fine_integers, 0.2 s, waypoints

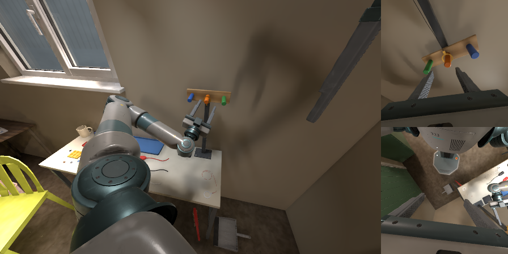R 363 17 1506, 0 0 -100, 0 100 0, 128. L 546 494 1298, 85 42 31, -51 81 30, 72. Camera 108 72 1603, 50 64 -59, 79 -62 0
36278,1708,150592,-24,-31404,8,12800,54589,49384,129837,-863,12840,6738,7190

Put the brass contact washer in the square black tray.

36276,1694,150591,-26,-31410,-12,12800,54537,49982,129294,-2005,12836,7532,7190
